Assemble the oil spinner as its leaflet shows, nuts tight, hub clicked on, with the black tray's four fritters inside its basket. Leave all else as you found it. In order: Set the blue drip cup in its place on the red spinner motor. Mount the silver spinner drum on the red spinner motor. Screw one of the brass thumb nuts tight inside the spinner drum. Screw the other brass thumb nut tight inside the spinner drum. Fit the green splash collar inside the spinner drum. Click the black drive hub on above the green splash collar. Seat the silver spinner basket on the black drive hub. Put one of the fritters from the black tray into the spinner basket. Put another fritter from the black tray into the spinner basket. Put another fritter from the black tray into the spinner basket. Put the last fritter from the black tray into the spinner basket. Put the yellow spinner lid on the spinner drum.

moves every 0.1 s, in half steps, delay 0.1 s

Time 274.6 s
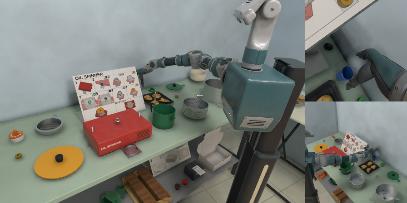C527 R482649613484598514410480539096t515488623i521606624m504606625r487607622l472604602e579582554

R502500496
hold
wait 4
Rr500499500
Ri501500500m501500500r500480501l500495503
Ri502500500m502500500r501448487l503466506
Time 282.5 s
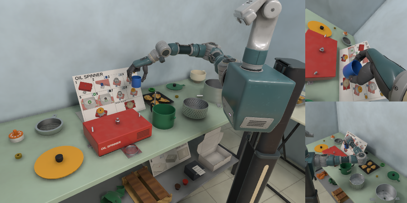C527 R488607520478598504404479483050t515512624i523576625m506578625r490543556l478542551e597570557

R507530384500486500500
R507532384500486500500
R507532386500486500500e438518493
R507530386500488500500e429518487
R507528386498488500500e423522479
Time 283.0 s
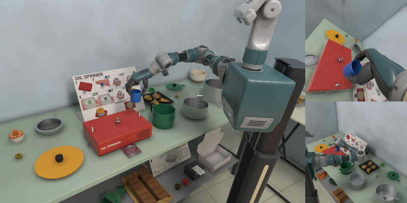C527 R489615492478598501406479472050t515512624i523576625m506578625r490543556l478542551e583575556

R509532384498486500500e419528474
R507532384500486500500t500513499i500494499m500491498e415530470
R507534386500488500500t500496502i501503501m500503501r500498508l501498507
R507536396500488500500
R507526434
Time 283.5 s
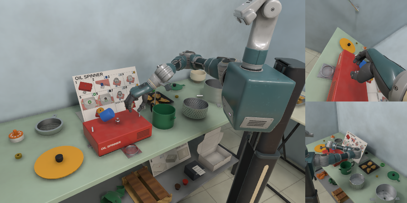C527 R490623463479598499410480462033t515523624i523571625m506571624r490541559l479540554e561582549

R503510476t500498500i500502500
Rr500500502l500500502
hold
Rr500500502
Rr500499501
